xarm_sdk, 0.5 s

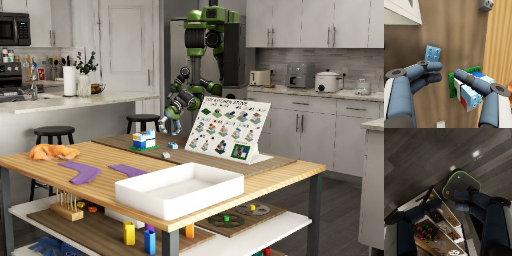R 345 -175 995, 0 0 -100, -79 -62 0, 21, tips 0 -19 129, 12 18 131, -12 18 131. L 74 710 954, 4 38 -92, 57 75 34, 19, tips 0 19 129, 12 -18 131, -12 -18 131. Base. Camera -762 2923 1410, 30 -94 -18, -95 -30 0
right.set_servo_cartesian([345.4, -175.0, 995.3, 179.9, 0.1, -51.9])
right.set_gripper_position(140)
right.move_thumb(0.0, -19.4, 129.3)
right.move_index(11.5, 18.5, 130.8)
right.move_middle(-11.5, 18.4, 130.7)
left.set_servo_cartesian([74.4, 709.7, 953.5, 160.0, -11.1, 146.8])
left.set_gripper_position(131)
left.move_thumb(0.0, 18.7, 129.4)
left.move_index(11.5, -18.0, 130.9)
left.move_middle(-11.5, -17.5, 130.9)
base.move(0.0, 0.0, 0.0)

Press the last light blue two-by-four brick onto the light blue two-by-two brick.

right.set_servo_cartesian([345.4, -174.5, 995.4, 179.9, 0.1, -51.9])
right.set_gripper_position(138)
right.move_thumb(0.0, -19.0, 128.9)
right.move_index(11.5, 18.4, 130.4)
right.move_middle(-11.5, 18.1, 130.7)
left.set_servo_cartesian([55.1, 693.3, 947.0, 179.5, -0.4, 134.6])
left.set_gripper_position(129)
left.move_thumb(0.0, 18.7, 129.5)
left.move_index(11.5, -18.4, 130.8)
left.move_middle(-11.5, -17.4, 130.9)
base.move(0.1, 0.0, 0.0)
